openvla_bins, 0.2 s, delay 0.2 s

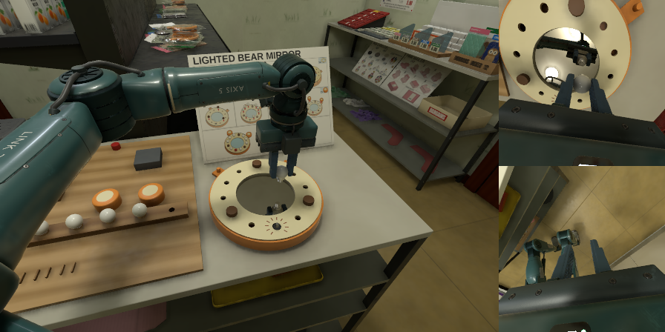R 386 165 256, 0 78 63, 93 22 -28, 30. L 71 11 540, 0 78 63, 98 -12 16, 27. Base. Head 17 39. Camera 447, 0 -78 -63

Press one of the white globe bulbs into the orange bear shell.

128 128 128 128 128 128 70 141 132 134 128 128 128 0 128 128 128 128 128
